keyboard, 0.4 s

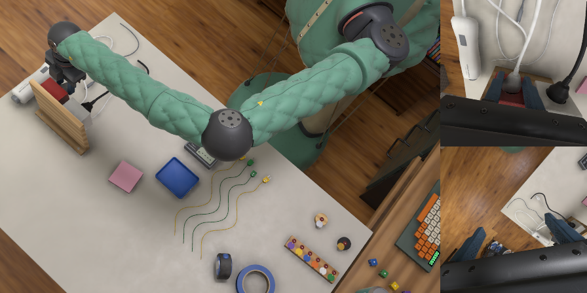R -16 938 955, 0 100 0, 24 0 -97, 110. L -248 1254 671, -12 99 -11, 76 2 -65, 34. Camera 1388, 15 92 37, 99 -16 0

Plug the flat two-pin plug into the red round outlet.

L> a7 f1 s8 x34
